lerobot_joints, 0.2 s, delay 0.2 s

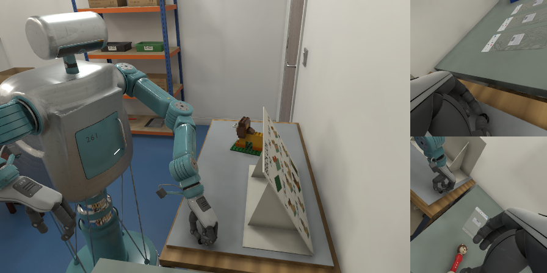R joints 119 104 -94 137 85 -68 20, 372 -371 223, 1 0 -100, 97 26 0, 43, tips 15 18 124, 21 76 125, 4 76 126. L joints 77 -4 -88 58 43 -52 60, 590 -119 18, -4 -16 -99, -96 29 0, 0, tips 17 -34 106, 19 -54 108, 6 -44 73. Torso joints 268. Base. Camera 858 -608 659, -39 79 -47, 90 43 -4
{"right_j1.pos": 118.9, "right_j2.pos": 104.1, "right_j3.pos": -94.4, "right_j4.pos": 137.0, "right_j5.pos": 85.4, "right_j6.pos": -68.3, "right_j7.pos": 19.7, "right_grip.pos": 45, "right_thumb_x.pos": 15.2, "right_thumb_y.pos": 17.6, "right_thumb_z.pos": 124.4, "right_index_x.pos": 20.9, "right_index_y.pos": 75.9, "right_index_z.pos": 125.2, "right_middle_x.pos": 3.6, "right_middle_y.pos": 75.9, "right_middle_z.pos": 125.6, "left_j1.pos": 77.4, "left_j2.pos": -4.2, "left_j3.pos": -87.6, "left_j4.pos": 57.8, "left_j5.pos": 43.3, "left_j6.pos": -51.6, "left_j7.pos": 60.5, "left_grip.pos": 0, "left_thumb_x.pos": 17.4, "left_thumb_y.pos": -34.2, "left_thumb_z.pos": 106.2, "left_index_x.pos": 18.9, "left_index_y.pos": -53.8, "left_index_z.pos": 107.7, "left_middle_x.pos": 6.3, "left_middle_y.pos": -43.7, "left_middle_z.pos": 73.0, "t1.pos": 268.0, "forward.pos": 0.0, "left.pos": 0.0, "turn_left.pos": 0.0}

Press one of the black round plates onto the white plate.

{"right_j1.pos": 118.9, "right_j2.pos": 104.0, "right_j3.pos": -94.3, "right_j4.pos": 137.0, "right_j5.pos": 85.4, "right_j6.pos": -68.3, "right_j7.pos": 19.8, "right_grip.pos": 46, "right_thumb_x.pos": 15.3, "right_thumb_y.pos": 17.4, "right_thumb_z.pos": 124.5, "right_index_x.pos": 20.9, "right_index_y.pos": 76.6, "right_index_z.pos": 125.3, "right_middle_x.pos": 3.7, "right_middle_y.pos": 76.0, "right_middle_z.pos": 125.6, "left_j1.pos": 77.8, "left_j2.pos": -3.3, "left_j3.pos": -87.1, "left_j4.pos": 59.6, "left_j5.pos": 43.3, "left_j6.pos": -52.5, "left_j7.pos": 61.1, "left_grip.pos": 0, "left_thumb_x.pos": 18.0, "left_thumb_y.pos": -37.7, "left_thumb_z.pos": 104.4, "left_index_x.pos": 19.3, "left_index_y.pos": -50.6, "left_index_z.pos": 105.9, "left_middle_x.pos": 6.3, "left_middle_y.pos": -43.7, "left_middle_z.pos": 68.9, "t1.pos": 268.0, "forward.pos": 0.0, "left.pos": 0.0, "turn_left.pos": 0.0}
